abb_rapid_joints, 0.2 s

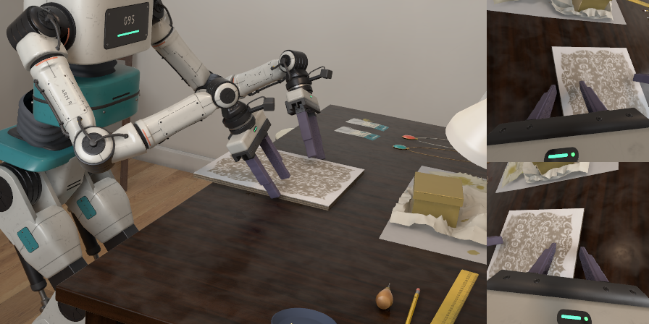R joints 43 16 -39 95 -144 82 47, 591 -38 30, 48 34 -81, 5 -93 -36, 60. L joints 32 28 -12 97 -133 87 21, 592 231 30, 47 -35 -81, -6 -93 36, 60. Torso joints 247. Camera 1155 -1714 676, -35 88 -32, 91 39 10
T_ROB_R: MoveAbsJ [43.3,15.7,-39.4,95.2,-144.4,82.3,47.2], vmax, fine, tool0;
T_ROB_R: g_MoveTo 60.0;
T_ROB_L: MoveAbsJ [31.9,27.7,-11.8,96.6,-132.8,87.2,20.7], vmax, fine, tool0;
T_ROB_L: g_MoveTo 60.0;
Set_torso [247.3];

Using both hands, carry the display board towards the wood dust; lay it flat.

T_ROB_R: MoveAbsJ [36.2,19.6,-34.4,105.2,-141.4,81.4,49.1], vmax, fine, tool0;
T_ROB_L: MoveAbsJ [25.1,30.5,-4.7,102.8,-125.0,87.9,21.4], vmax, fine, tool0;
Set_torso [246.4];
